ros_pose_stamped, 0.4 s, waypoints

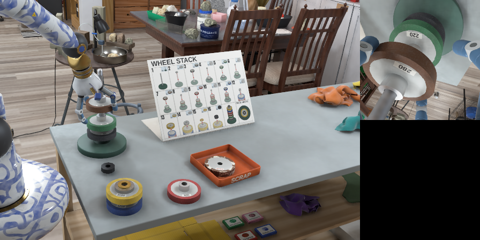R 256 359 153, 15 30 -94, -99 1 -16, 104, tips 0 -65 146, 47 27 147, -51 33 146. Base. Camera 478 -881 732, 4 90 -44, 100 -2 6
pose: {position: {x: 0.2560, y: 0.3589, z: 0.1526}, orientation: {x: -0.701, y: 0.693, z: 0.052, w: 0.163}}
gripper: {position: 0.1042}
thumb: {thumb_x: 0.0000, thumb_y: -0.0650, thumb_z: 0.1459}
index: {index_x: 0.0474, index_y: 0.0275, index_z: 0.1468}
middle: {middle_x: -0.0509, middle_y: 0.0326, middle_z: 0.1460}
base: {forward: 0.0000, left: 0.0000, turn_left: 0.000}

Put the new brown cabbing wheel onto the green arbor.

pose: {position: {x: 0.2571, y: 0.3588, z: 0.1209}, orientation: {x: -0.701, y: 0.692, z: 0.051, w: 0.165}}
gripper: {position: 0.0891}
thumb: {thumb_x: 0.0000, thumb_y: -0.0592, thumb_z: 0.1464}
index: {index_x: 0.0475, index_y: 0.0276, index_z: 0.1468}
middle: {middle_x: -0.0475, middle_y: 0.0267, middle_z: 0.1463}
base: {forward: 0.0000, left: 0.0001, turn_left: 0.000}
